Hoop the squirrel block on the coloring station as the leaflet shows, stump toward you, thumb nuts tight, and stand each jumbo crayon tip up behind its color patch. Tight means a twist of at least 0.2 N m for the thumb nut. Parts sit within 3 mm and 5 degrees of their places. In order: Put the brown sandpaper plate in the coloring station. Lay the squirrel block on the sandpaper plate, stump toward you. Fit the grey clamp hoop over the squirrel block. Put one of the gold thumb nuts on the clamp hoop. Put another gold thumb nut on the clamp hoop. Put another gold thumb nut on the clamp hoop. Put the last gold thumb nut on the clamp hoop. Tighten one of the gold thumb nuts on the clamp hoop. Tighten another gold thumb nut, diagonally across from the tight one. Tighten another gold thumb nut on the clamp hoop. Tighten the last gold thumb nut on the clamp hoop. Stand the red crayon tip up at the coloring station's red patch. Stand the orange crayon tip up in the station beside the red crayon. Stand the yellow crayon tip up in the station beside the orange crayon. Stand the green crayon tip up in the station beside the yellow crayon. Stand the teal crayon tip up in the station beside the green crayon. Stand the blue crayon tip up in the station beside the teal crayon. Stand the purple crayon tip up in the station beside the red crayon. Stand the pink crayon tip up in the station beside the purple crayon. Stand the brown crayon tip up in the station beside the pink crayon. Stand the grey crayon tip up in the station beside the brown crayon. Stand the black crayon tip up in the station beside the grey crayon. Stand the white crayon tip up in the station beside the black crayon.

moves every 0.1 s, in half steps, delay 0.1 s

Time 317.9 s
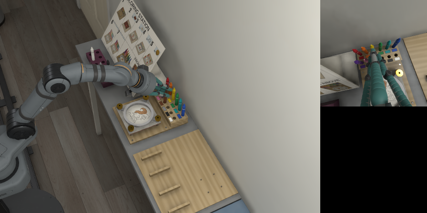C553 R524834514563572530569465437016e421771477

hold
hold
hold
hold
R502500500500500500510
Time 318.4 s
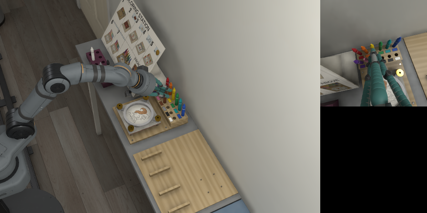C553 R524834514563572530569465437016e421771477

R502500500500500500505
R500500500
hold
R494494496
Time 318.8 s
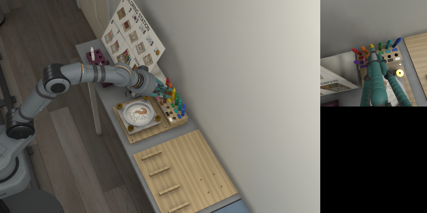C553 R524834514563572530569465437022e421771477

R484482493
R468470491
R452466494
R434470509500500500503
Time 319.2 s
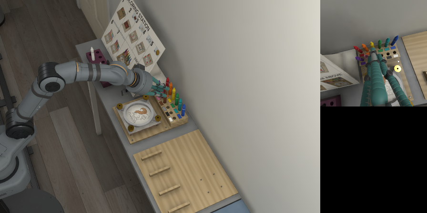C553 R519830512563572530569465437022e417768476

R417480525
R407490540498498500500
R406496546
R406500548
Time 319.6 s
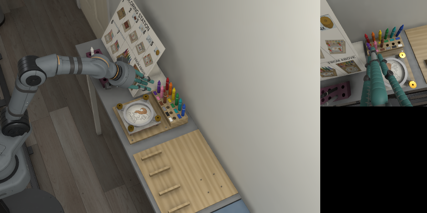C553 R501825518564571530569465437025e401762477

R406502550500498502500
R406502550
R408500548498498502500
R408500548
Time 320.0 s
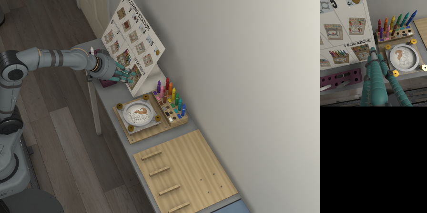C553 R481826529563571531570465438025e385759480

R406502548
R408500548
R406500550500498500500
R412502549
